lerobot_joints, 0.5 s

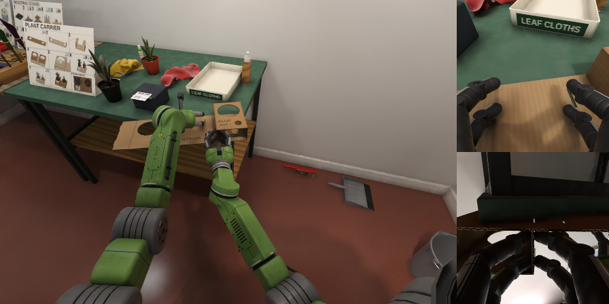R joints -23 -8 45 65 -57 -29 -23, 708 -33 892, 100 1 0, -1 100 -4, 1, tips 19 -8 147, 18 9 147, -18 8 147, -18 -9 146. L joints -9 32 30 48 18 -64 107, 831 72 890, 81 -14 -56, -17 -98 0, 80, tips 18 48 146, 18 -48 147, -18 -48 147, -18 48 147. Torso joints 558. Base. Head -6 45. Camera 111 -9 1407, 70 -8 -71, -11 -99 0
{"right_j1.pos": -23.3, "right_j2.pos": -8.5, "right_j3.pos": 44.8, "right_j4.pos": 65.5, "right_j5.pos": -56.9, "right_j6.pos": -29.4, "right_j7.pos": -23.0, "right_grip.pos": 1, "right_thumb_x.pos": 18.5, "right_thumb_y.pos": -8.0, "right_thumb_z.pos": 146.8, "right_index_x.pos": 18.4, "right_index_y.pos": 8.7, "right_index_z.pos": 147.5, "right_middle_x.pos": -18.4, "right_middle_y.pos": 8.0, "right_middle_z.pos": 147.2, "right_ring_x.pos": -18.4, "right_ring_y.pos": -8.7, "right_ring_z.pos": 146.4, "left_j1.pos": -9.3, "left_j2.pos": 32.4, "left_j3.pos": 30.5, "left_j4.pos": 47.8, "left_j5.pos": 18.2, "left_j6.pos": -64.4, "left_j7.pos": 106.6, "left_grip.pos": 63, "left_thumb_x.pos": 18.5, "left_thumb_y.pos": 48.2, "left_thumb_z.pos": 146.3, "left_index_x.pos": 18.4, "left_index_y.pos": -47.7, "left_index_z.pos": 146.9, "left_middle_x.pos": -18.4, "left_middle_y.pos": -48.3, "left_middle_z.pos": 146.7, "left_ring_x.pos": -18.4, "left_ring_y.pos": 48.2, "left_ring_z.pos": 146.6, "t1.pos": 558.3, "forward.pos": 0.0, "left.pos": 0.0, "turn_left.pos": 0.0, "pan.pos": -6.3, "tilt.pos": 45.4}

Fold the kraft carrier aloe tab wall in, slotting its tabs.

{"right_j1.pos": -23.3, "right_j2.pos": -8.3, "right_j3.pos": 44.7, "right_j4.pos": 65.2, "right_j5.pos": -56.9, "right_j6.pos": -29.5, "right_j7.pos": -23.0, "right_grip.pos": 14, "right_thumb_x.pos": 18.5, "right_thumb_y.pos": -14.9, "right_thumb_z.pos": 146.1, "right_index_x.pos": 18.4, "right_index_y.pos": 18.5, "right_index_z.pos": 146.6, "right_middle_x.pos": -18.4, "right_middle_y.pos": 17.9, "right_middle_z.pos": 145.7, "right_ring_x.pos": -18.4, "right_ring_y.pos": -15.9, "right_ring_z.pos": 146.2, "left_j1.pos": -9.2, "left_j2.pos": 32.6, "left_j3.pos": 29.8, "left_j4.pos": 47.1, "left_j5.pos": 18.0, "left_j6.pos": -64.0, "left_j7.pos": 106.5, "left_grip.pos": 64, "left_thumb_x.pos": 18.5, "left_thumb_y.pos": 48.3, "left_thumb_z.pos": 146.8, "left_index_x.pos": 18.4, "left_index_y.pos": -48.5, "left_index_z.pos": 146.9, "left_middle_x.pos": -18.4, "left_middle_y.pos": -50.2, "left_middle_z.pos": 145.6, "left_ring_x.pos": -18.4, "left_ring_y.pos": 49.4, "left_ring_z.pos": 147.3, "t1.pos": 557.8, "forward.pos": 0.1, "left.pos": 0.0, "turn_left.pos": 0.0, "pan.pos": -6.3, "tilt.pos": 45.4}
